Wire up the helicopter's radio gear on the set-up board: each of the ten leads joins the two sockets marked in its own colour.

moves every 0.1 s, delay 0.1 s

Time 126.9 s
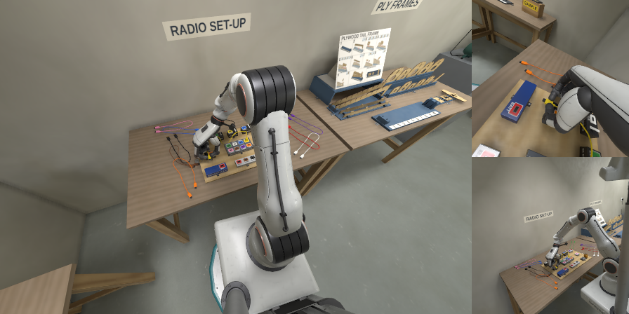C554 R464669374508597479406500465000t525551655i526581657m509564591r486560581l469559574e515547326

R500508499i500497499m500499502
R501506500t500503499m500500502
R501505501r500500501l501500501
R500504502
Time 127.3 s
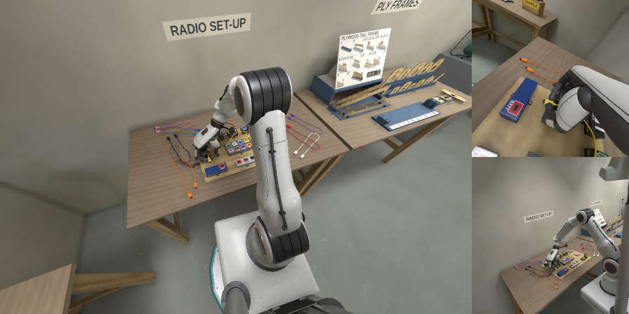C554 R464673374508597479406500465000t526551654i526581657m509563593r486560583l469558575e514548328

R499503502
R499505501t499504499i501496498m500500499r499500499
R500506501i501495498m500500498r499501498l500501499
R500507500m500501497r500501497l500501498
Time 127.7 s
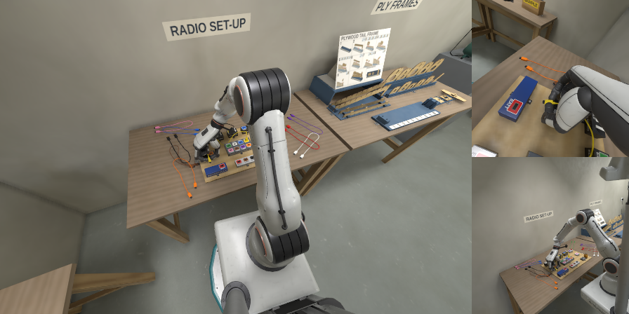C554 R464674375508597479406500465000t527551654i526581656m509563593r486560583l470558576e514548329

R500508499t498505499i501494498m500501497r500501497l500501498
Rt498506499l500500498
Rl500500499
Rm500500499r500501499
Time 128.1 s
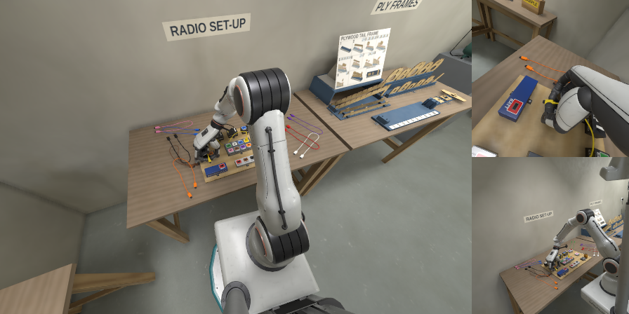C554 R464674375508598479406500465000t527551653i526581656m509564589r486561580l469559573e514548329

hold
R500506500t498508498i501492497m500500501
R500504500t499515494i503485493m500500502r500499501l501500501
R500501500t500523490i504478488
R500499499t500523489i504478487m500500499l501500500
R501496498r499501499
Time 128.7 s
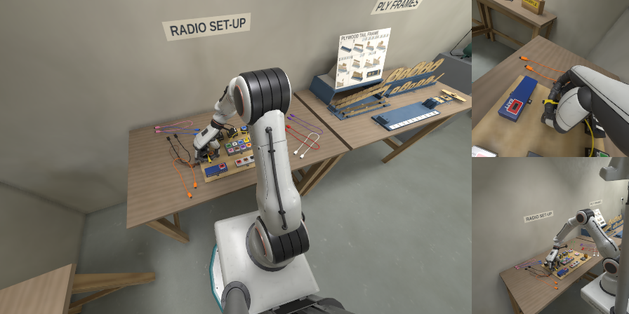C554 R464674375508598479406500465000t527552654i526581657m509564591r486560581l469559573e514548328

R501489497t501523488
R502482496
R502474497t501518491i504481488m500501499r500501498l500501499
R503468500501500500500t500514493i503484491m500501497r500501497l500501498
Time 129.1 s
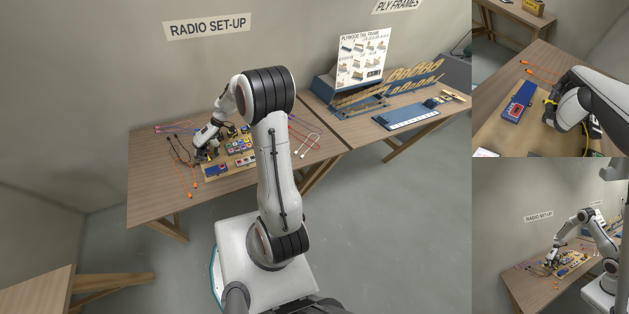C554 R464667373508597479406500465000t526552654i526581657m509564589r485561580l469559573e515545324

R506457508505501502500t500511495i502487493
R511450515510502503500t500510495i502488493m500500499r500500499
R517455526516503505500i502489494m500500501l501500501
R523467534520503506500t501512494i503487492r500500501
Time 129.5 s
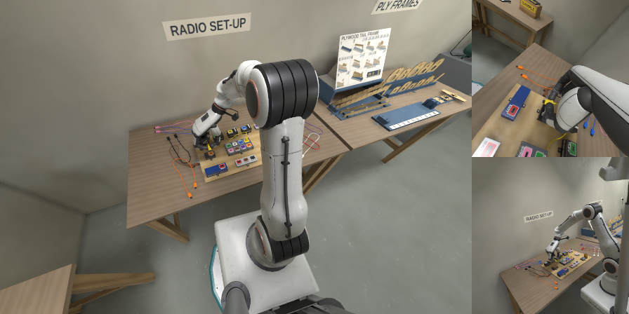C554 R468647382502600495405501468000t525552654i526581657m509565587r486562578l468560571e521537312

R526481539522504507500t502515493i503484491m500500502
R527490542524504507500t502517491i504482489
R525498539522503506500t502519490i504480488
R523503537521503505500t503521488i505478486
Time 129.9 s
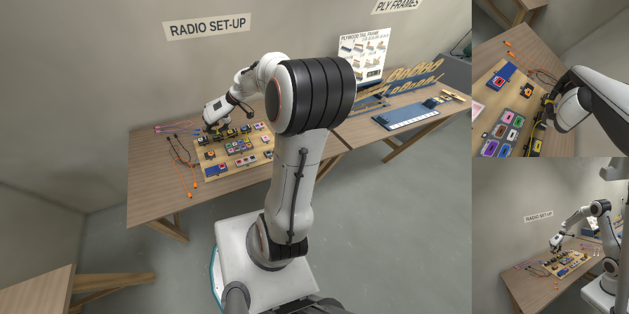C554 R479642401492596527404500473000t526552654i527581657m509565589r486562579l469560572e527534306

R521508533519503505500t503523487i503477485
R519511530517503505500
R517515527516503504500t503522488
R515519523515503504500
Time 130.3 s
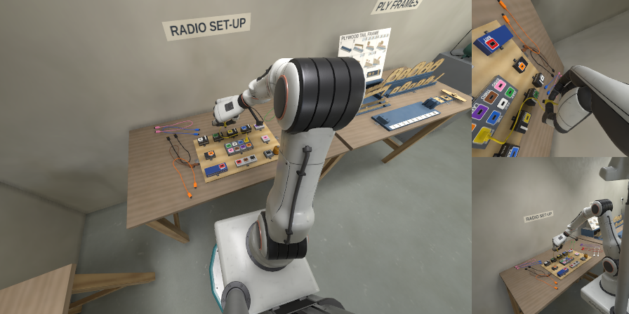C554 R486646417487585551403498477000t526552654i526581657m509565589r486562579l469560572e530535308

R512524518512502503500
R509528513509501502500
R505527508506501501500
R502523503
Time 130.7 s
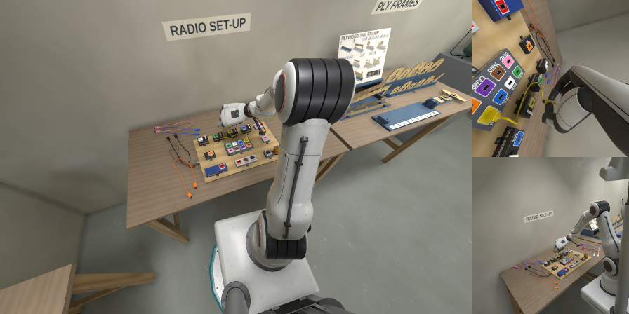C554 R490655424485577562402498479000t526552654i526581657m509565589r486562579l469560572e531537314

R501513500
Rt502521489i504479487
R500500498t502518490i503481488m500500499
Rt502514493i503485491m500500498r500501498l500500499
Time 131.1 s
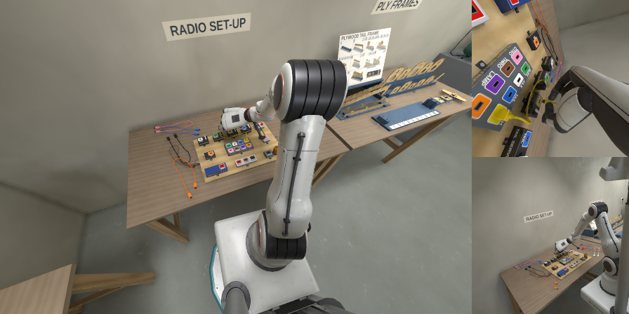C554 R491659424485576563402498480000t526552654i527581657m509565589r486562579l469560572e532539318

R500500499500499501500t501510495i499488493
R500504499507495505500r500500499
R501508499514491509500t503511495m500500501r499499501l501500501
R502508499511493508500t503514493i502488493
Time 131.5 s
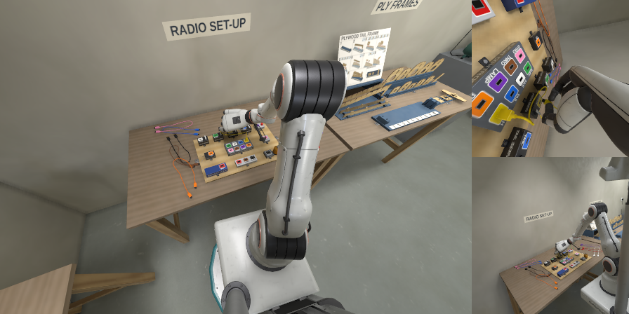C554 R490661424479571567403495475000t526551655i526580657m509565587r486562578l468560571e532540319

R502504499t503517491i503486492
R500503499t502513493i502490494
R500504499t502512494i502491495
Rt502514493i502488494
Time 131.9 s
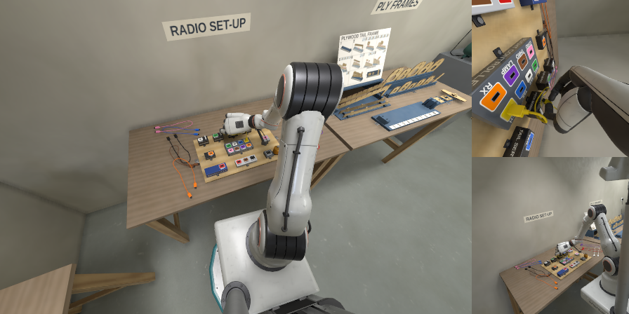C554 R490662425472565571405492470000t526551655i526580657m509565588r485561579l468560572e535543324

Rt502516491i502486492l501499500
Rt502514493i502488494
Rt502516491i503486492
Rt502518490i503485491
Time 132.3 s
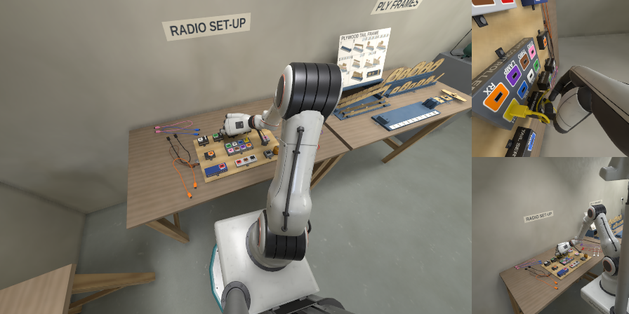C554 R490663425472565571405492470000t527551655i526580657m509565588r485561579l469559572e535543324

Rt502517491i502486492
R500498499t502516492
R500496499t502514493i502488494
R500494499t502512494i502490495
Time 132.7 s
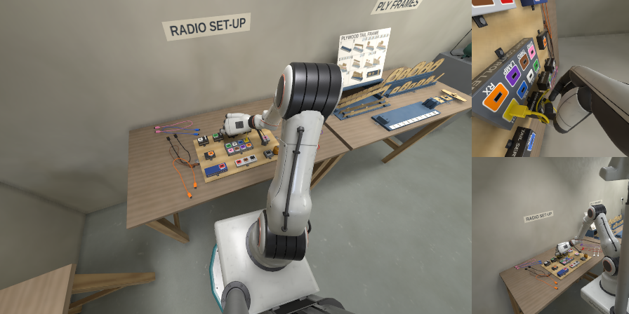C554 R490663425472565571405492470000t527551655i526580657m509565588r485561579l469559572e535543324

R500491499t501507496i501495497
R501488499501500500500t500505497i501497498
R501483500
R500481500m500499501
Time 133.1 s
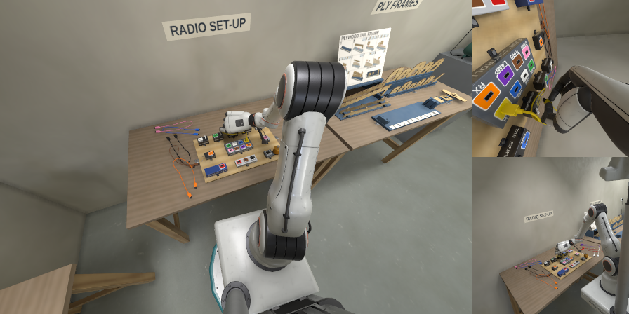C554 R490659425472565571405492470000t527551655i526581657m509565588r485561579l469559572e534542322

R500486499l501500501
Rt499504498m500499501r500500501
Rm500500501
hold
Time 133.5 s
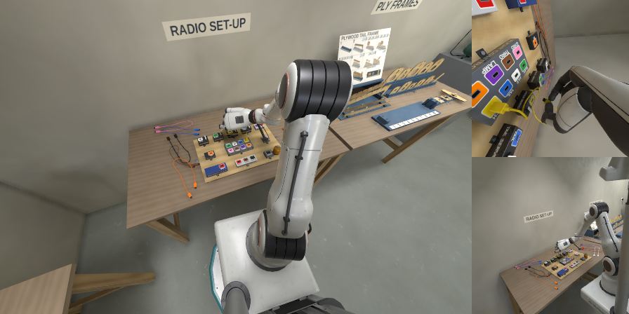C554 R490654425472565571405492470000t526551654i526581657m509564589r485561580l469559573e534540318

Rm500500501l501500501
R500497499
R498490495499500500500
R495481490498500499500
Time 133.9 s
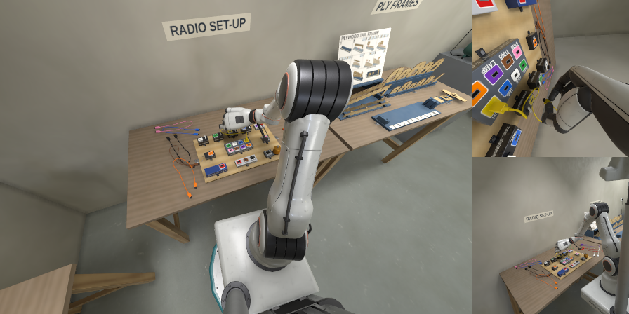C554 R490654424472565571405492470000t526551654i526581657m509564590r485561580l469559573e534540318

R492475484494500497500
R489475480489499496500m500500501r500499501
R487482476486499494500t500504498
R484491474484499493500t501505498i501495498m500500499r500500499
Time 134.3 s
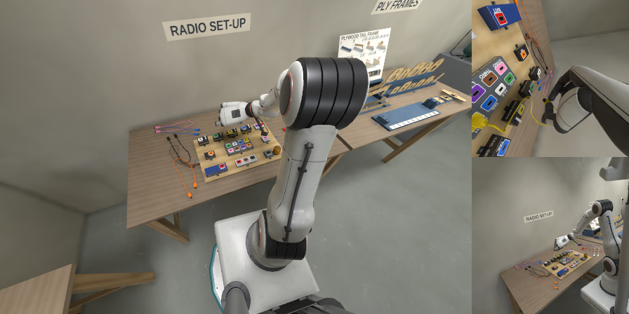C554 R485644415476576561405494470000t526551654i526581657m509564591r485560581l469559574e531534306

R484498474483498493500t500504498i500496498m500500499
R485503475482498493500t500505498i500495498l500500499
R485506476481498493500t501506497m500500499
R484507476480499493500t501507497i501494497
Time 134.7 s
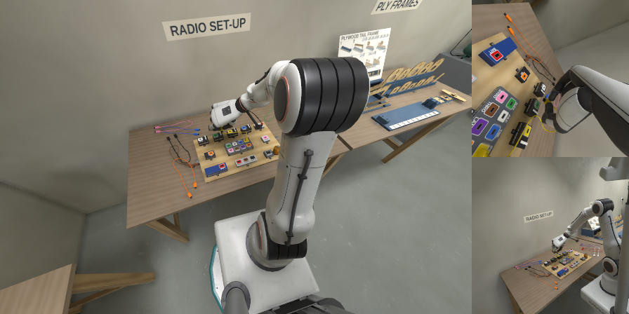C554 R479645404483590541405496469000t526552654i526581657m509564590r485561580l469559573e529533305

R484509475479499492500i501493496r500501499
R483511474478498491500i501493497
R480515471477498491500i501493496
R478520468476498491500i501494497
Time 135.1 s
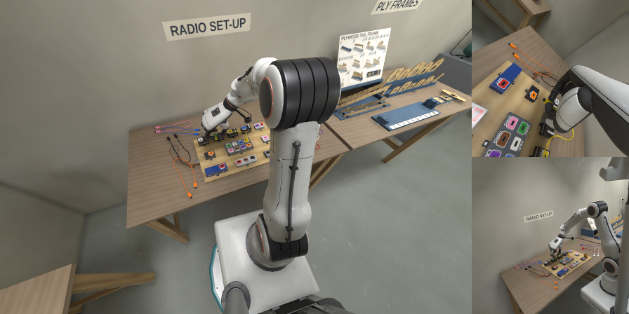C554 R473650392495599510405499467000t527552654i526581657m509564589r486561580l468559573e524536311

R481526469478498492500t500506497
R484531472482499493500
R489529480489500496500t500507496i501493496
R494522488t500506497i501494497
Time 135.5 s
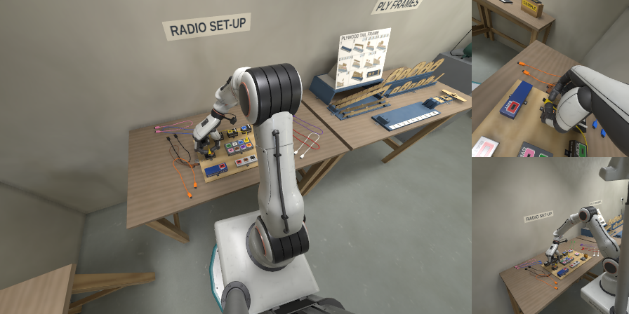C554 R465664376509597479406501465000t527552654i526581657m509564589r486561580l468559573e515545325

R498511493t500507496i501493496
R500503497t500508496i501492496
R501499500501500501500t500507497i501493497
Rt500504498i501496498m500501499
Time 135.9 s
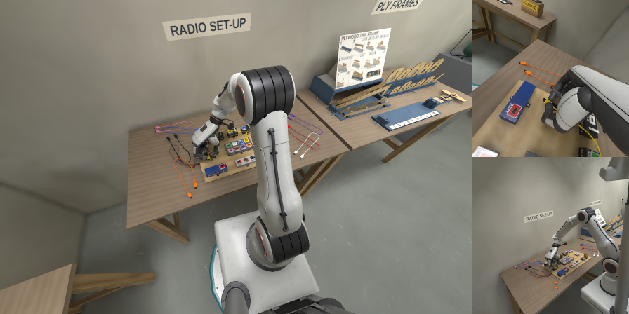C554 R464667375508597479406500465000t527552654i526581657m509564589r486561580l468559573e515546325

Rt500503499m500500501
R501504498t499503499r500499501l501500501
R502511496i500497498m500499503r500499502l501499502
R502512496m500499503r500499502
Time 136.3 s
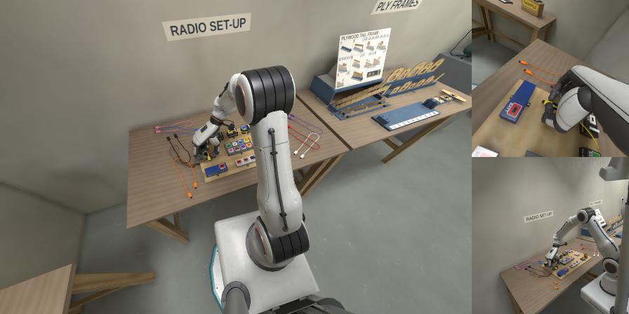C554 R464670374508597479406500465000t526551655i526581657m509563590r486560581l469559573e515546326

R502508498r500499502l501499502
R501505500t500503499m500500502
R500505501
R499505502
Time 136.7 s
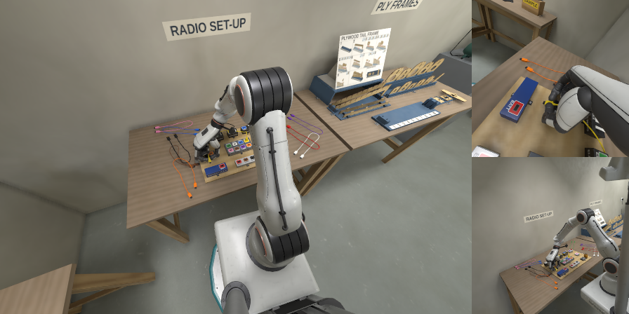C554 R464673374508597479406500465000t527551655i526581656m509563593r486560583l469558575e514547328

R499505503t500504498i501496499
R500505502t499505498m500501498r500501498l501501499
R500506501i501495499m500501497l500501498
R500506500t498506498m500501497r500501497l500501498
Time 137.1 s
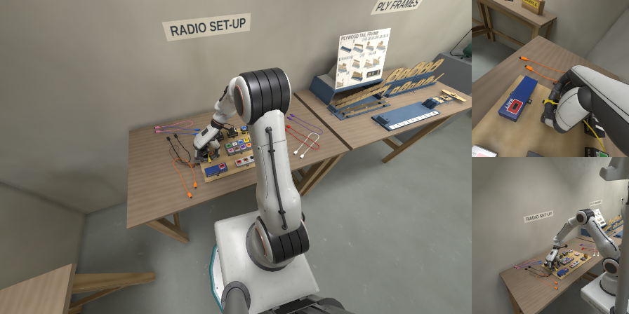C554 R464674375508598479406500465000t528551654i526581656m509564592r486560582l469558574e514548328

R500506499i501494498m500500498
Rl500501499
Rm500500499
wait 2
R500503499t499503499i500497499
R500501500t500501500i500499500
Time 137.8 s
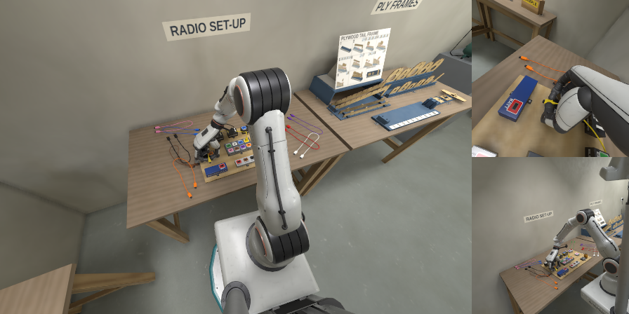C554 R464674375508598479406500465000t528551653i526581656m509564589r486561580l468560572e514548328

R500501500t500499500i500501500
Rt500498500i500502500
R501502499
R501503499
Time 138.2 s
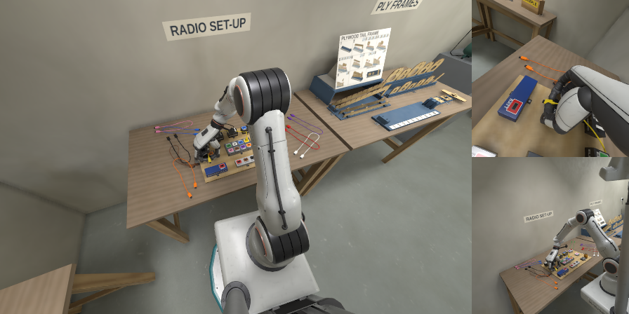C554 R464674375508597479406500465003t529549653i526583656m509564589r486561580l468560572e514548328

hold
R500501499t499500500
hold
hold
Rt498500500
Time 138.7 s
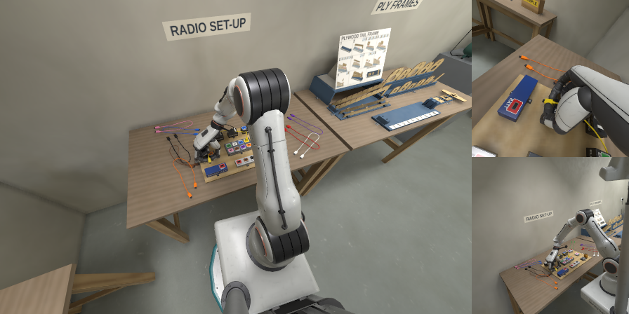C554 R464675375508597479406500465004t529549653i526583656m509564589r486561580l468560572e514548328

hold
Rt495502502i500498501m500498516r500496514l502496512
Rt496504502i500496501
Rt496499501i499499500
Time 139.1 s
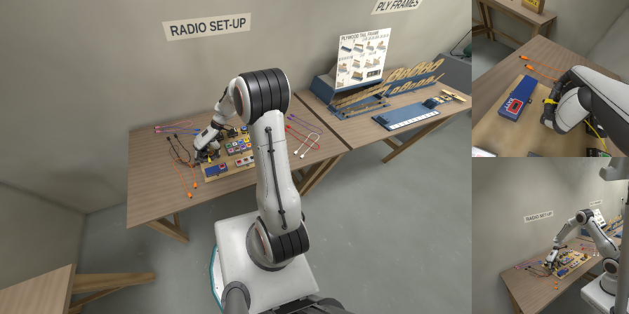C554 R464675375508597479406500465003t528549653i526583656m509563593r486559583l469558575e514548328

Rt498509496i501492495m499500502r500501501l500500501
Rt499518491i503483490m500500496r500500496l500500497
Rt501525488i505478487l501500496
Rm500500495r500500496l501501496
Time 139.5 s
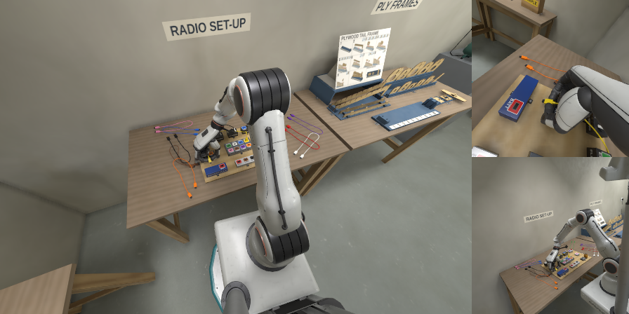C554 R464675375508598479406501466000t527550654i526580656m509561603r486557592l470556583e514548328

Rt500523489i504480488m500500496r500500496l501501496
Rm500500496r500501496
Rm500500496r500501496l500501497
Rm500500496r500501496l500501497
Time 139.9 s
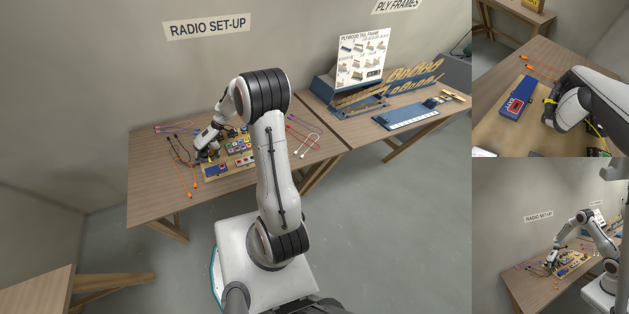C554 R464675375508597479406500466000t528551654i527579656m509562596r486557586l470557577e514548328

Ri503480488m500500497
R500499500t499517492i502486492m500500501r499500501l501499501
Rt498506498i500497498m500500508r500498504l501498506
R500500500t497498501i499505501m500499510r500499508l500499505
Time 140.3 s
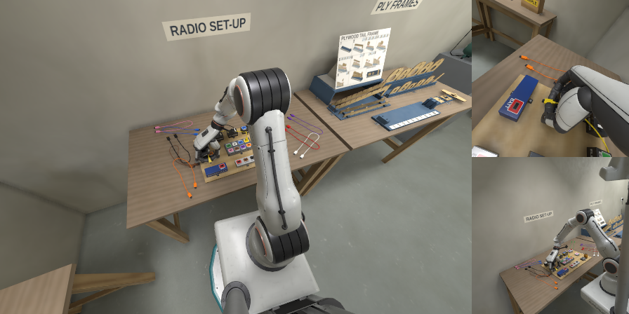C554 R464675375508597479406500466000t527551654i527580656m509562593r486558583l470557575e514548328

Rt497497501i498505501m499501509r500500507l500499503
R501501500498499500500t496497500i498504500m500500503l500500502
R501501500496499499500i499502500m500501503r500500503l500500502
Rt496497501r500500502l500500503
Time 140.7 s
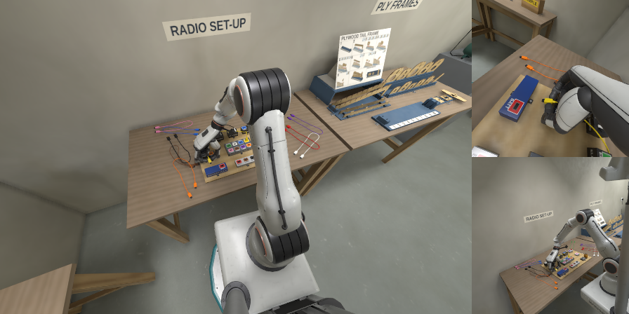C554 R464675374509597478406500465003t527550654i525586657m509561604r486557592l470556581e514549330

R501501500i500499500
Rt495497502l501500502
Rt495497501
hold
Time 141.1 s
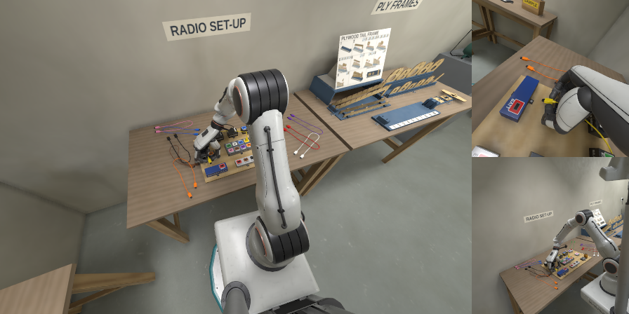C554 R465675374509597476406501465004t526548655i525586657m509562605r486557594l470555584e513549330

hold
Rt498504501i501495500
Rt499504500
Rt499500500i500498500
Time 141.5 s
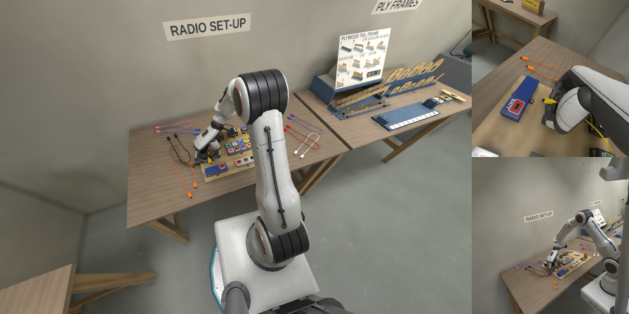C554 R465675374509597476406501465002t526549655i526584657m509562606r486557594l470556584e514549330

Rt499508496i501491495m500500498r500501498l500500499
Rt500517491i503483490m500499495r500500496l500500496
R500500501t502524488i505478487r500500496l501500496
Rm500500495r500500496l501501496
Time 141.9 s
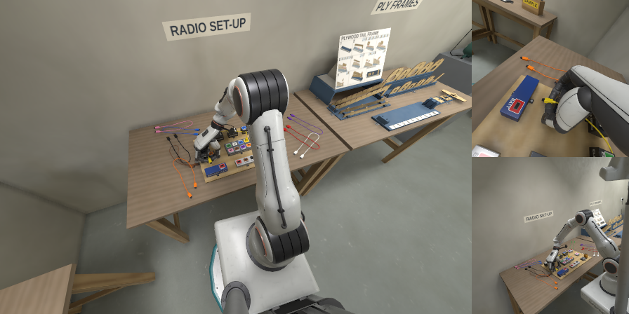C554 R465675374509597476406500465000t526550654i526581656m509562603r486557592l470556583e514549330

Rm500500495r499500496l501501496
Rt501522489r499500496
Rm500500496r500501496l500501497
Rm500500496r500501496l500501497
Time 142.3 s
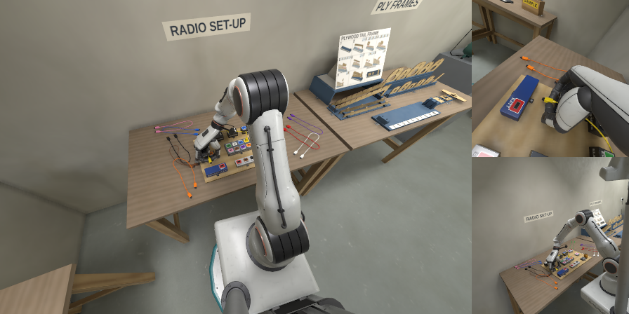C554 R465675374509597476406500465000t527551654i526580655m509561597r486557586l470557578e514549330

R500498500
R500496498m500501496r499501497l500501497
R501492496
R502485495m500501497r500502498l500501498
